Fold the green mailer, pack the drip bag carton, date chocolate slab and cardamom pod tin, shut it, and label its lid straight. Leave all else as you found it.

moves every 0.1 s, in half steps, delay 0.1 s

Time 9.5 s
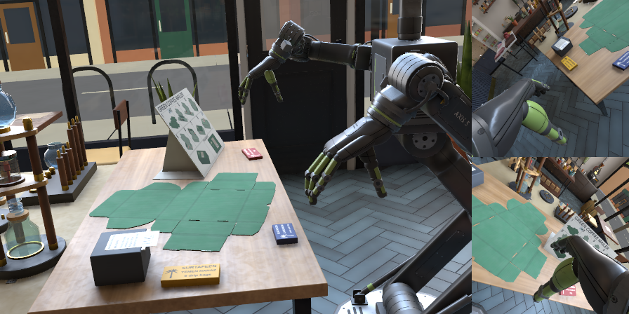C517 R510567617501600501400501510096t515488623i521606624m504606625r487607622l472604602e552535688 L536577437500600499600500490096t515512623i521394624m504394625r487393622l472396602e614572460

B519529492
B515522494
B510515496
B505508498
hold
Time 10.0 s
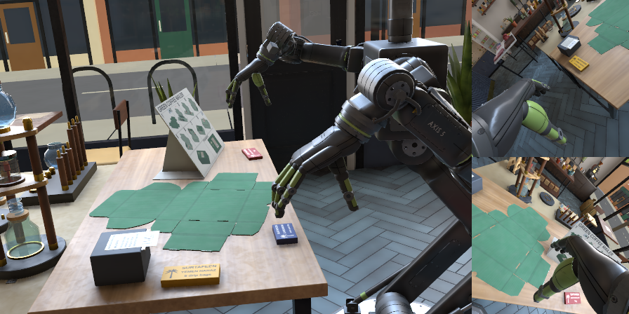C517 R502567609501600501401501512096t515488623i521606624m504606625r487607622l472604602e546535680 L525577428500600499599500488096t515512623i521394624m504394625r487393622l472396602e603572450

hold
hold
hold
hold
hold
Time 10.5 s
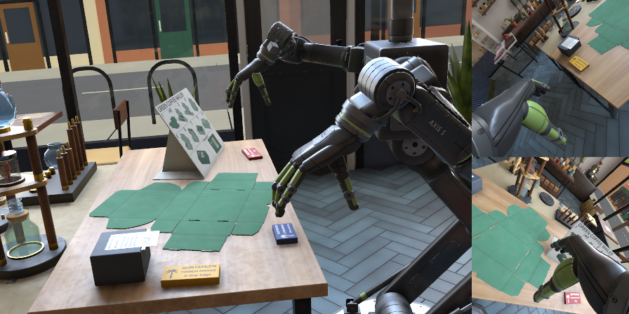C517 R503567609501600501401501512096t515488623i521606624m504606625r487607622l472604602e546534679 L526577428500600499599500488096t515512623i521394624m504394625r487393622l472396602e603572450

hold
hold
hold
L499500504500502500500
L496508512498506499500
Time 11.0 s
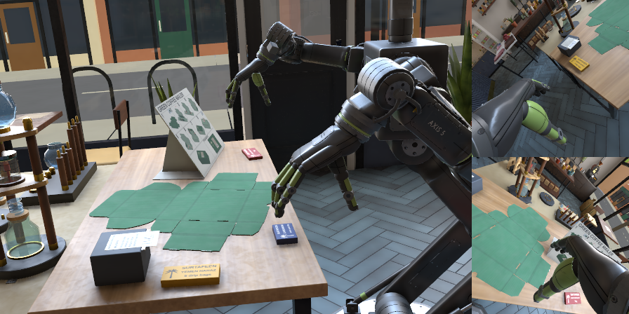C517 R503567609501600501401500512096t515488623i521606624m504606625r487607622l472604602e546534679 L525577429500600499599500488096t515512623i521394624m504394625r487393622l472396602e603572450

L491518521500510497500
L487528533500514497500e492514504
L481534544498520496500e487520507
L477542556498526496500e484522508
L476548567499530494500e484522508
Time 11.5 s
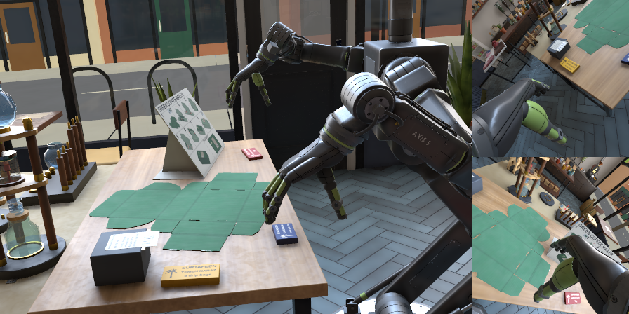C517 R503567609500600501401500512096t515488623i521606624m504606625r487607622l472604602e546534679 L521585438503600498596496472096t515512623i521394624m504394625r487393622l472396602e601576451

L474554579499534494500e483524509
L474554589500538497500e479526511
R502498501 L477556601500542497500e476528514
L480554611502546497500e473530515
L483550616503548500500e472528516
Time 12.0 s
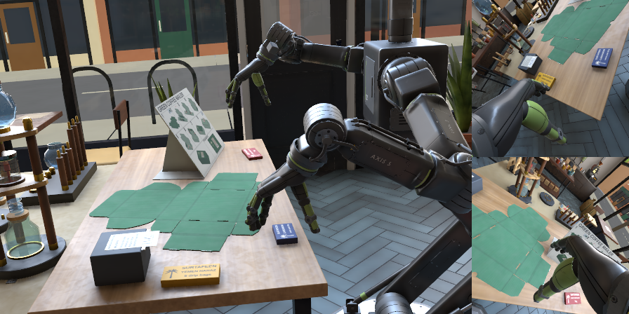C517 R503567609501600501401500512096t515488623i521606624m504606625r487607622l472604602e545534679 L514601463507600495579491439096t515512623i521394624m504394625r487393622l472396602e595582454

L490548621504548501500e471528518
L496542623504550501500e471526518
L503538621506550502500e469526517
L509530616506548505500e471524518
L515524608506544505500e474520518
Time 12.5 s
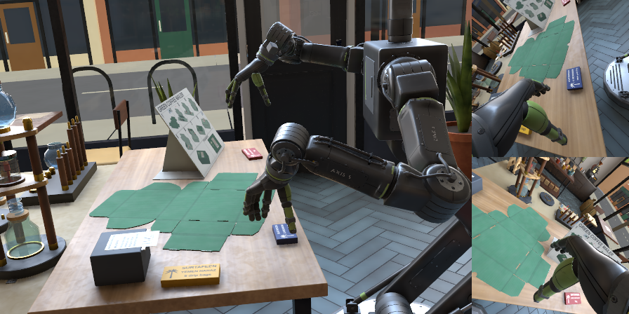C517 R503567609501600501401501512096t515488623i521606624m504606625r487607622l472604602e545535679 L513613494504600495544494410096t515512623i521394624m504394625r487393622l472396602e586589458

L520518599506540505500e475516516
L521516587505536504500e476514514
L521510574506532502500e477510513
L519506560506526502500e483508509
L516504545503518502500e488506509
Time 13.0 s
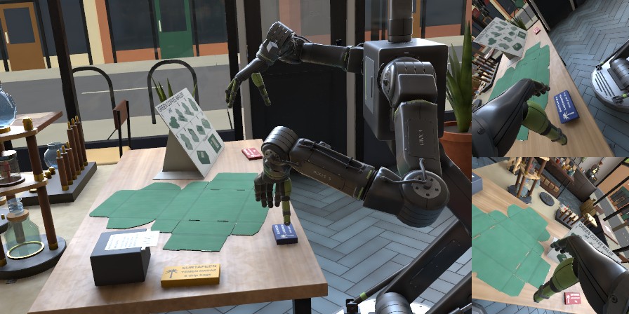C517 R503567609501600501401500512096t515488623i521606624m504606625r487607622l472604602e545534679 L517617515501600499515498401096t515512623i521394624m504394625r487393622l472396602e581592461

L511502529503512502500e494504505
L507500513
hold
L502496501500500500500
L502498501
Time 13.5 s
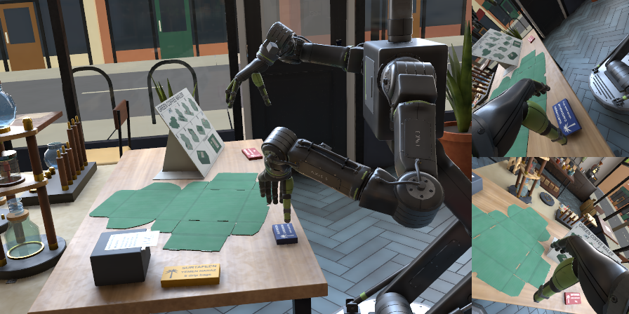C517 R503567609501600501401501512096t515488623i521606624m504606625r487607622l472604602e545534679 L519618520500600500507500400096t515512623i521394624m504394625r487393622l472396602e579592463

hold
hold
hold
L503494502
hold
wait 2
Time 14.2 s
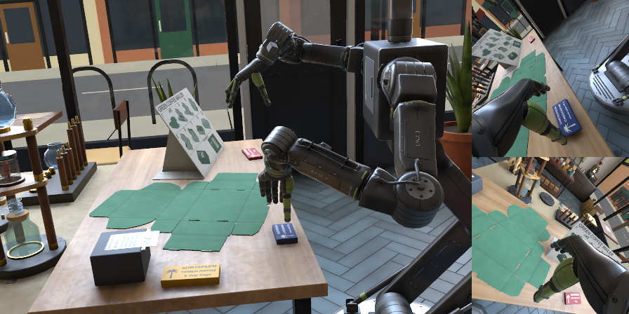C517 R503567609501600501401501512096t515488623i521606624m504606625r487607622l472604602e545534679 L519618520500600500507500400096t515512623i521394624m504394625r487393622l472396602e579592463

hold
Li501500500r500507501l500501500
Li502500500m501500500r500533498l502518507
Lm502500500r502562474l505549500
Li502500500r502556453l507563475
Lr503533451l505546453
Lr502508471l503518460
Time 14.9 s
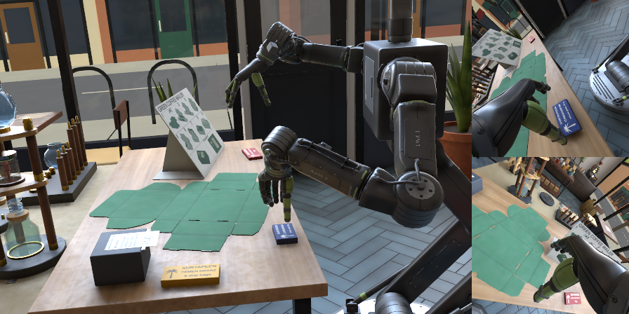C517 R503567609501600501401501512096t515488623i521606624m504606625r487607622l472604602e545534679 L519618520500600500507500400096t515512623i523395624m506394625r488453599l476443603e579592463

Ll500501479
Ll501500496
Lr500499496l501499496
R504500498497500498500
R506506492494498495500 Ll500500498
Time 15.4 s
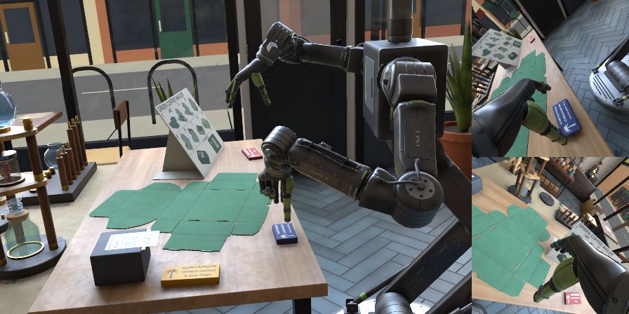C517 R503567609501600501401501512096t515488623i521606624m504606625r487607622l472604602e545534679 L519618520500600500507500400096t515512623i524395624m506394625r490460570l479462562e579592463

R512510484488494493500
R516514477481492488500e502516507
R520516470474492485500e505516509
R525516461469492481500e504520508 Ll500499500
R530514455464492477500e502530507
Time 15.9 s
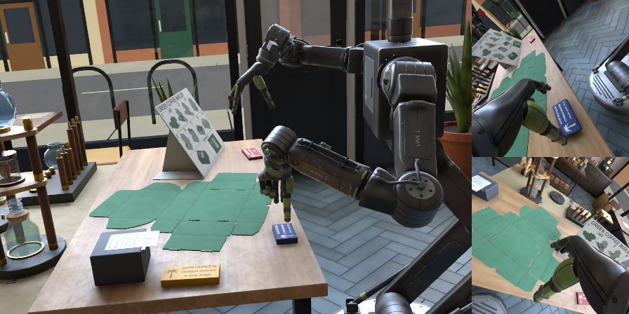C517 R507571602512598484401513505096t515488623i521606624m504606625r487607622l472604602e546539681 L519618520500600500507500400096t515512623i524395624m506394625r490459567l479462560e579592463

R532508449458492475500e506532512
R537502445451492472500e511534516
R540488442443494469500e512542517
R538474444437498467500e515546517
R533460447433502463500e518544519
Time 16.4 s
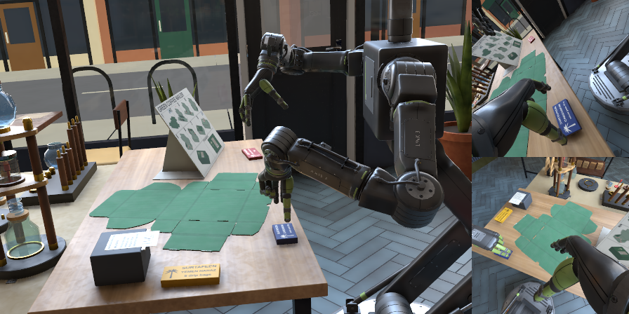C517 R516571587534580451406534489096t515488623i521606624m504606625r487607622l472604602e547546683 L519618520500600500507500400096t515512623i524395624m506394625r490459567l479461560e579592463

R524444453429506461500e518542516
R511430466425510457500e522552517
R496416482421516454500e525552517
R476410502418522452500e529550518
R456408524418528449500e532550517
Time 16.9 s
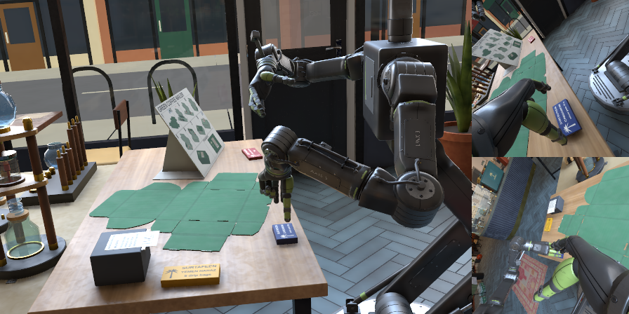C517 R520550574546507412423553464096t515488623i521606624m504606625r487607622l472604602e554561688 L519618520500600500507500400096t515512623i524395624m506394625r490459567l479461560e579592463

R434414550418536446500e537548518
R416426572418540442500e536548515
R411438583418538439500e529546508
R418450576418532436500e516542495
R427466562421526432500
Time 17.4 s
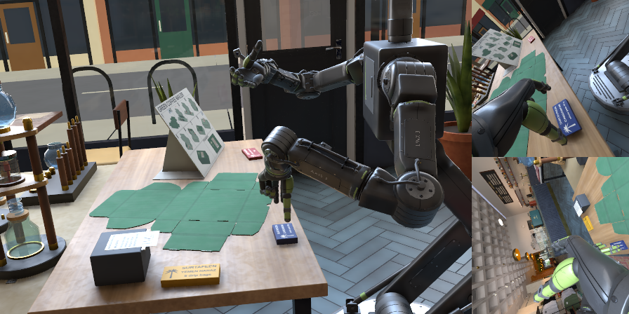C517 R498527590499429429437555445096t515488623i521606624m504606625r487607622l472604602e562573691 L519618521500600500507500400096t515512623i524395624m506394625r490459567l479461560e579592463

R428492553422522427500 L503498500
R429514549422518422500
R434532540418512416500e486548453
R442544529412506414500
R454560517409502412500
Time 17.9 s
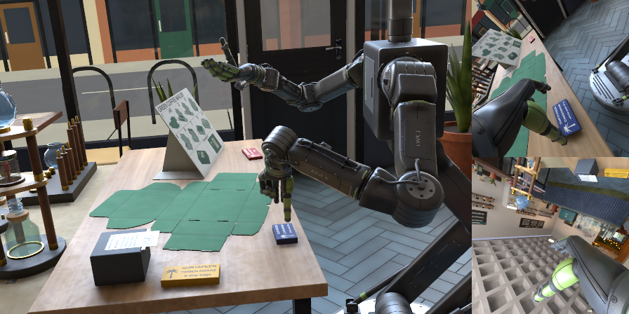C517 R476529605433426494462540417096t515488623i521606624m504606625r487607622l472604602e559585680 L519618520500600500507500400096t515512623i524395624m506394625r490459567l479461560e579592462

R468576506411502413500
R484588495415502414500
R499598492422502414500
R509610512429508415500
R514628551433518413500
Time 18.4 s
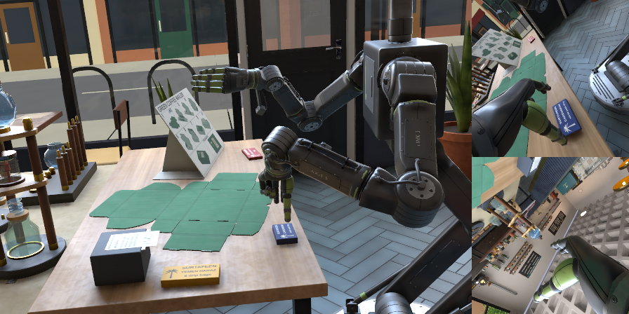C517 R468556607404509526473491404096t515488623i521606624m504606625r487607622l472604602e558597665 L519618520500600500507500400096t515512623i524395624m506394625r490459567l479461560e579592462

R523642591439530412500
R537640609445538414500e545524527
R550624605452540422500e546516533
R561602591457538431500e542512530
R566582574464534439500e538510527
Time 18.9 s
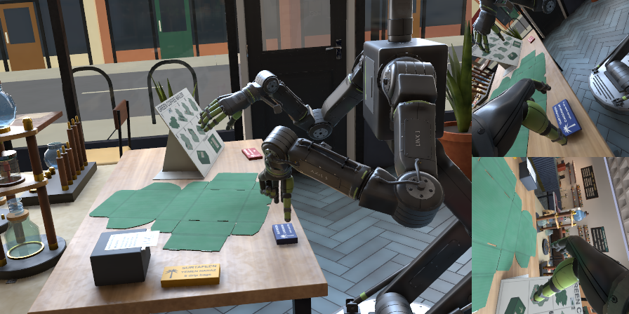C517 R480595631451584524433481428096t515488623i521606624m504606625r487607622l472604602e570603671 L519618521500600500507500400096t515512623i524395624m506394625r490459567l479461560e579592463

R565564560469530446500e533506523
R560548549474528455500e528504519
R552536540481524463500
R542526530485518471500
R533516523489514479500
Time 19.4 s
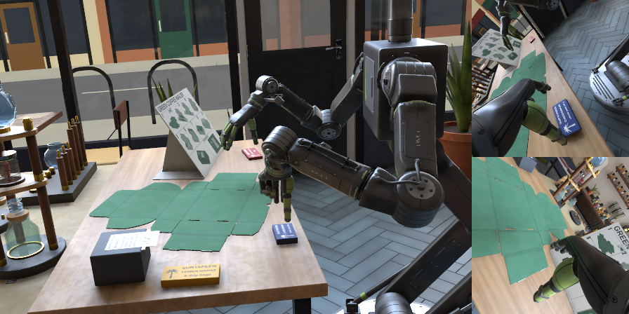C517 R497610644496600507412499452096t515488623i521606624m504606625r487607622l472604602e577605676 L519618520500600500507500400096t515512623i524395624m506394625r490459567l479461560e579592462

R523508516494510485500
R512502507
hold
hold
hold
hold
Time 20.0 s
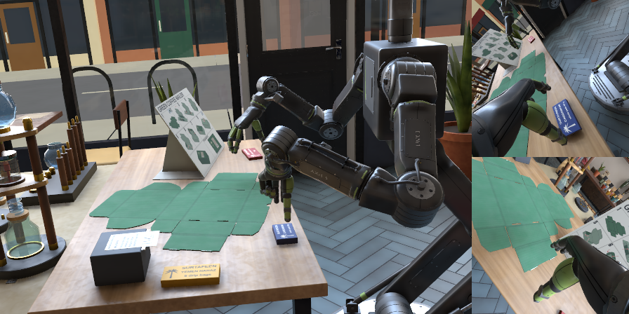C517 R501612646505600503410505457096t515488623i521606624m504606625r487607622l472604602e579605677 L519618520500600500507500400096t515512623i524395624m506394625r490459567l479461560e579592462

hold
R504496501
hold
R502498501
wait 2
Rt503502501i500502499
